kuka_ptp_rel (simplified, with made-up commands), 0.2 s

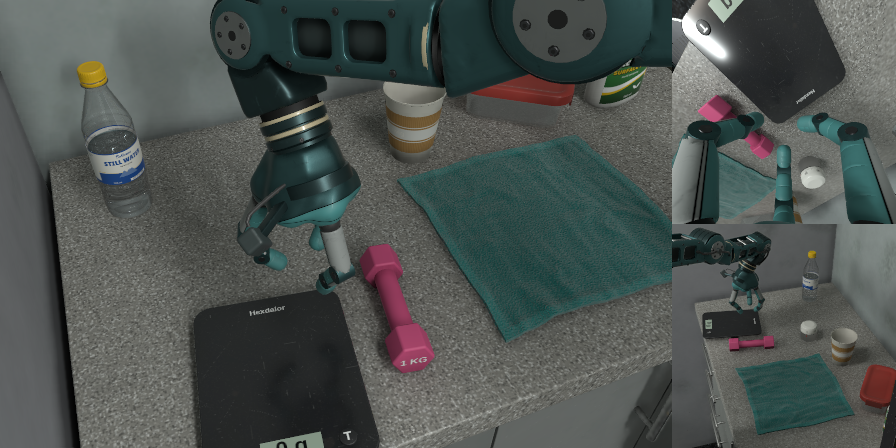R joints 38 66 13 13 -110 25, 511 -314 116, 4 -10 -99, 47 -88 11, 43, tips 0 -36 151, 23 13 150, -23 13 150. Torso joints 821. Camera 521 171 608, -6 -73 -68, -99 10 -2

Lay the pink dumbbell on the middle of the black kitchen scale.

PTP_REL {A1 1.15, A2 -0.83, A3 0.94, A4 4.10, A5 1.32, A6 7.62}
GRIP(50.5)
SET_thumb({thumb_x 0.0, thumb_y 1.7, thumb_z -0.4})
SET_index({index_x 0.9, index_y 0.7, index_z -0.5})
SET_middle({middle_x -0.9, middle_y 0.7, middle_z -0.5})
SET_torso({t1 -1.9})
